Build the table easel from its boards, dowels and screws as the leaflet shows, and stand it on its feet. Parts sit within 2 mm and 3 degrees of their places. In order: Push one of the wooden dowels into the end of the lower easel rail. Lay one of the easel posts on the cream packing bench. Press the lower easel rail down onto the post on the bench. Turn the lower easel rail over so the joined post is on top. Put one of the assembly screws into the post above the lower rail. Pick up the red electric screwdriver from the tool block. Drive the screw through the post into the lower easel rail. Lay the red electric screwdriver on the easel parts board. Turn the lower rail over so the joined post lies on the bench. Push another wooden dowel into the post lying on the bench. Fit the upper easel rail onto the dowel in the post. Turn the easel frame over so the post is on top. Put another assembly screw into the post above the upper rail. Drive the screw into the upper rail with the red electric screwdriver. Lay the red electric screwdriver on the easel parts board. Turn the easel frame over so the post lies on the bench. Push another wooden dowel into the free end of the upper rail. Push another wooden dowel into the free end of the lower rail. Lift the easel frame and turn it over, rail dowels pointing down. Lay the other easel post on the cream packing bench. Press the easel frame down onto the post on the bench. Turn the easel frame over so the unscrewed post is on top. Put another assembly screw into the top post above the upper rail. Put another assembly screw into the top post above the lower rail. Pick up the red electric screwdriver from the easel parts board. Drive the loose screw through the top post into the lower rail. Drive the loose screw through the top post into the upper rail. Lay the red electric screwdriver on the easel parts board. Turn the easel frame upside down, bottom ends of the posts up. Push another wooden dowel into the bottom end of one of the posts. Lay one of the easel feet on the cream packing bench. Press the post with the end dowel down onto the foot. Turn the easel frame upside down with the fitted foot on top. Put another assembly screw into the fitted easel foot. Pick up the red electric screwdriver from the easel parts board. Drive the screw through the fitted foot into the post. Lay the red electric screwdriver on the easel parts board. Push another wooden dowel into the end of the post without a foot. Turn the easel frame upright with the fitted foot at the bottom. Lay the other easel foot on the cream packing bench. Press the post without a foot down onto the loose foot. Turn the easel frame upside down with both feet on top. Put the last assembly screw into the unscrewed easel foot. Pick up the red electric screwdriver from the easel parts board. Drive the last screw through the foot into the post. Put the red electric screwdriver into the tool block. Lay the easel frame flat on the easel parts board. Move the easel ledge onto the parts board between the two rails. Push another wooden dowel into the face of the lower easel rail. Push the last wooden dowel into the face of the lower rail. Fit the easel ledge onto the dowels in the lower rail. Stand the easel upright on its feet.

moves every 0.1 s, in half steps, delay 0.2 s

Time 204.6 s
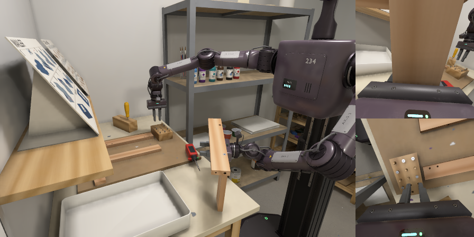C521 R472615537500600500405500470020e545522529 L528616447401500512511493599059e614583375

L504524503e501506515
L502508499
L504502498
hold
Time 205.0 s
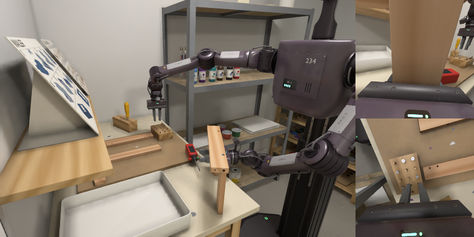C521 R473615538500600500404500471020e545523528 L528623448401501511511500599059e615584379

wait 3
R509496495
R510494493
R508494494
hold
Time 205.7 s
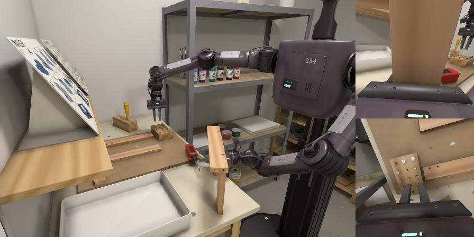C521 R473615537500600500404500471020e545522529 L528623448401501511511500599059e615584379

hold
hold
R505502497
R503510496
R500520491500498500500
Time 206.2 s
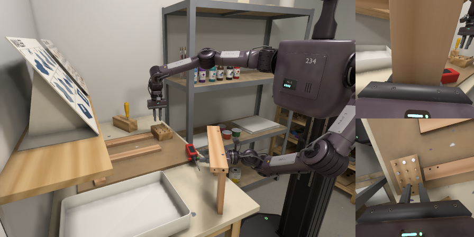C521 R473615537500600500404500471020e545522529 L528623448401501511511500599059e615584379

R498528488
R496532488501498502500
R497534490501498502500
R501530493
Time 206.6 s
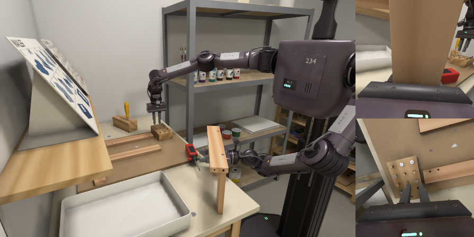C521 R472621535500600500405500469020e543527525 L528623448401501511511500599059e615584379

R503524494
R505514497
R506506499
hold
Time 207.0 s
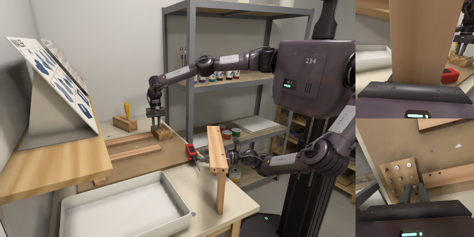C521 R471627534500600500405500469020e542531521 L528623448401501511511500599059e615584379

hold
R505496497500500500480
hold
hold
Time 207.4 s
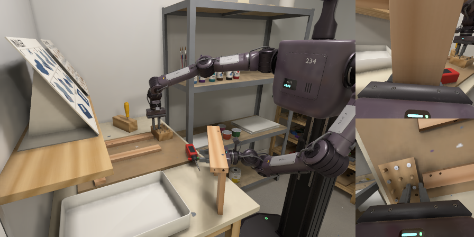C521 R471628534500600500405500469020e542532521 L528623448401501511511500599059e615584379

hold
hold
hold
hold
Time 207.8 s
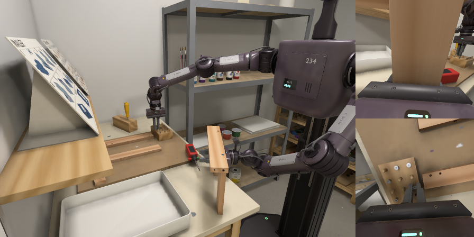C521 R471628534500600500405500469008e542532521 L528623448401501511511500599059e615584379

hold
R506490499
R506480499
R506462499
R508450498
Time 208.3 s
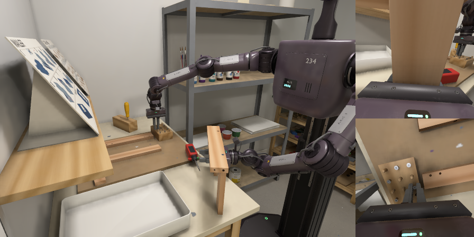C521 R471627534500600500405500469008e542531521 L528623448401501511511500599059e615584379

R511440494
R514434488
R525438475500504500500
R537446458500506500500
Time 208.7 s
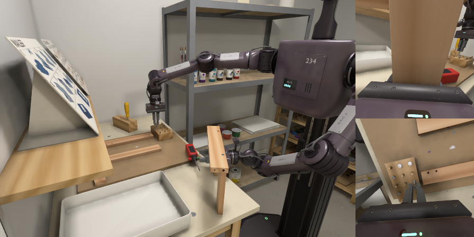C521 R471616533500600500405500469008e544522527 L528623448401501511511500599059e615584379

R551454442499508498500
R559458428501510497500
R563462422502510499500e522482529
R565462421500510500500e517478520
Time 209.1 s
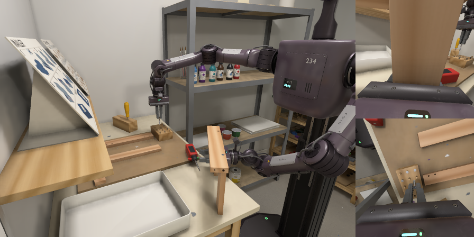C521 R480605523500600500403500474008e551516539 L528623448401501511511500599059e615584379

R565462421499510498500e513476511
R565464421499512498500e509472504
R564464419499512498500e503474496
R565464418499510498500e500474491
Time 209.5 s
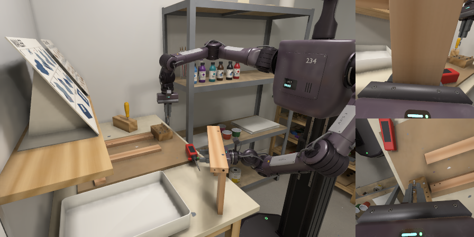C521 R493596507499600501402499481008e555510544 L528623448401501511511500599059e615584379

R565464418499510498500e498470488
R565464421499512498500e493466479
R565464421499512498500e491464473
R564464419499510498500e490462467
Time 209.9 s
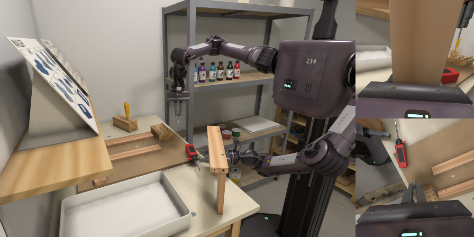C521 R507589489499600501401500490008e556504542 L528623448401501511511500599059e615584379

R564462419499510498500e491456462
R564462419500510500500e491454457
R563464422500512500500e492456455
R563464422499512498500e492460450
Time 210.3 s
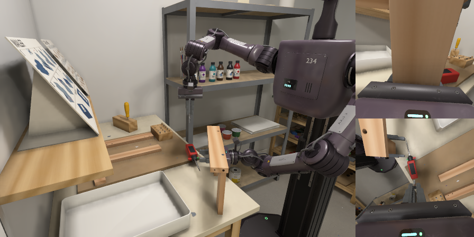C521 R521581472500600501400500498008e554494534 L528623448401501511511500599059e615584379

R564462419499510498500e497452443
R562464420499510498500e498456440
R558470426499510498500e495470444
R552480436500510500500
